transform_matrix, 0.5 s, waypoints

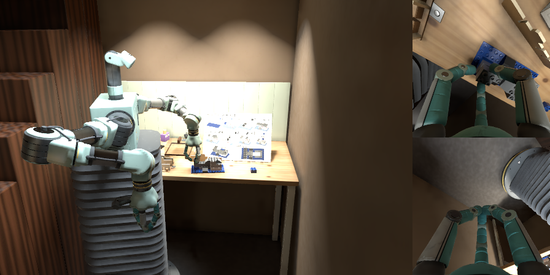R 149 -518 170, 1 -1 -100, 14 99 0, 0, tips 0 -6 146, 7 5 146, -6 5 146. L 387 239 69, 1 0 -100, 59 80 0, 33, tips 0 26 147, 17 -10 145, -24 -14 147. Base. Camera 226 -1427 810, 13 93 -34, 99 -14 -1
right matrix: -0.991 0.137 0.007 0.149 0.137 0.991 -0.005 -0.518 -0.007 -0.004 -1.000 0.170; gripper: 0.000; thumb: 0.000 -0.006 0.146; index: 0.007 0.005 0.146; middle: -0.006 0.005 0.146
left matrix: -0.805 0.594 0.008 0.387 0.594 0.805 -0.004 0.239 -0.009 0.002 -1.000 0.069; gripper: 0.033; thumb: 0.000 0.026 0.147; index: 0.017 -0.010 0.145; middle: -0.024 -0.014 0.147
base: 0.000 0.000 0.000

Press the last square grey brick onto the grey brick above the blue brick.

right matrix: -0.991 0.137 0.006 0.149 0.137 0.991 -0.006 -0.518 -0.007 -0.005 -1.000 0.170; thumb: 0.000 -0.002 0.145; index: 0.002 0.004 0.144; middle: -0.002 0.002 0.144
left matrix: -0.804 0.594 0.009 0.388 0.594 0.805 -0.004 0.239 -0.009 0.002 -1.000 0.092; gripper: 0.040; thumb: 0.000 0.028 0.147; index: 0.024 -0.013 0.147
